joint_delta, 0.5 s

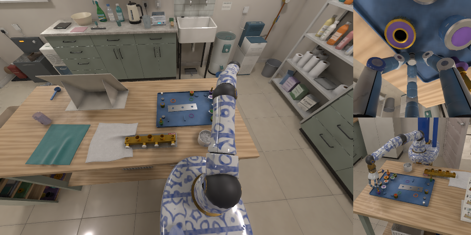R joints 10 70 -33 42 33 70 -59, 677 -235 910, 7 -2 -100, 89 45 6, 12, tips 0 -14 147, 12 7 148, -13 8 147. Torso joints 573. Base. Head -4 54. Camera 13 146 1588, 59 -4 -81, -7 -100 0

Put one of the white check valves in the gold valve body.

R497483502510494507485488t500516491i480488486m521488486 B500500500
